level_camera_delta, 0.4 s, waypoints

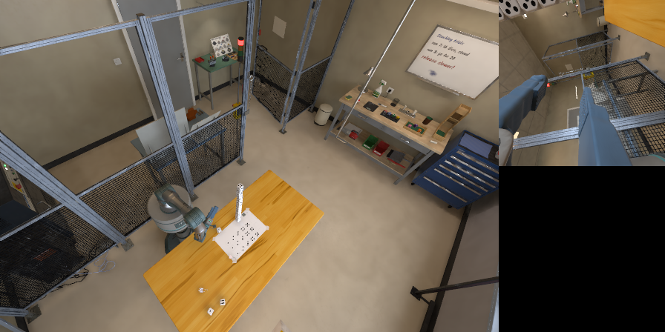R -181 1632 778, 32 -1 95, -48 86 17, 57. Base. Camera 1926, 6 79 61, 100 -8 0

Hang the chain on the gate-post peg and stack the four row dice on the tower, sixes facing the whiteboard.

R559559483490536540500
